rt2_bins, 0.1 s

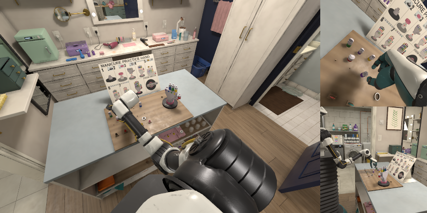R 540 -305 85, -1 0 -100, 93 -36 -1, 14, tips 15 26 124, 15 67 126, 6 43 74, -10 40 66, -21 39 60. Base. Head -48 46. Camera 56 -63 677, 45 -52 -73, -74 -67 2

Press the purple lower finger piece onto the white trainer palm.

0 128 128 126 128 128 128 216 128 128 128 128 128 128 128 128 128 128 128 128 128 128 128 128 128 128 128 128
